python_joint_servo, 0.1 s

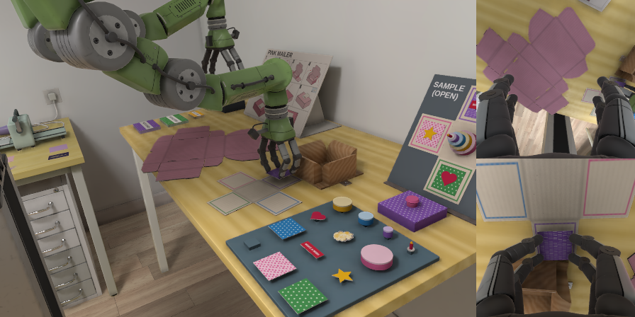R joints -18 24 17 47 146 106 68, 566 -43 37, 0 0 -100, -12 99 0, 40, tips 18 -27 146, 18 29 146, -18 29 147, -18 -29 147. L joints 9 9 70 31 125 141 -135, 576 273 249, 0 0 -100, 31 -95 0, 126, tips 18 74 147, 18 -74 147, -18 -74 147, -18 74 147. Torso joints 812. Base. Camera 58 -827 476, 40 83 -39, 87 -48 -10
right.servo_j([-0.309, 0.411, 0.299, 0.814, 2.557, 1.843, 1.178])
right.gripper.move(0.040)
right.move_thumb(0.018, -0.027, 0.146)
right.move_index(0.018, 0.029, 0.146)
right.move_middle(-0.018, 0.029, 0.147)
right.move_ring(-0.018, -0.029, 0.147)
left.servo_j([0.150, 0.156, 1.213, 0.543, 2.189, 2.456, -2.359])
left.gripper.move(0.126)
left.move_thumb(0.018, 0.074, 0.147)
left.move_index(0.018, -0.074, 0.147)
left.move_middle(-0.018, -0.074, 0.147)
left.move_ring(-0.018, 0.074, 0.147)
torso.move(0.812)
base.move(0.000, 0.000, 0.000)

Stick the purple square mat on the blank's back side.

right.servo_j([-0.306, 0.412, 0.299, 0.814, 2.557, 1.843, 1.176])
right.gripper.move(0.025)
right.move_thumb(0.018, -0.024, 0.145)
right.move_index(0.018, 0.023, 0.145)
right.move_middle(-0.018, 0.024, 0.146)
right.move_ring(-0.018, -0.024, 0.146)
left.servo_j([0.149, 0.149, 1.219, 0.545, 2.187, 2.458, -2.360])
